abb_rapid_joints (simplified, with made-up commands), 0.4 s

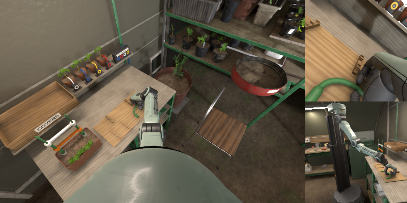R joints -2 34 42 34 -56 -65, 718 127 7, 0 0 -100, 61 79 0, 10, tips 22 36 129, 24 77 130, 8 53 90, -13 48 80. Torso joints 779. Base. Camera 103 1 929, 58 1 -81, 1 -100 0
MoveAbsJ [-1.9,33.7,42.3,33.9,-55.6,-65.0], v10, fine, tool0;
g_MoveTo 9.9;
Set_thumb [22.3,35.7,128.8];
Set_index [23.6,76.8,130.3];
Set_middle [7.7,52.6,89.8];
Set_ring [-13.2,48.4,80.0];
Set_torso [778.7];
Set_base [0.0,0.0,0.0];

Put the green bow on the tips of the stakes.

MoveAbsJ [-1.9,33.8,42.0,34.0,-55.4,-65.1], v10, fine, tool0;
g_MoveTo 3.6;
Set_thumb [22.3,39.7,128.8];
Set_index [23.6,71.7,130.8];
Set_middle [7.7,52.6,90.1];
Set_ring [-13.2,48.7,80.1];
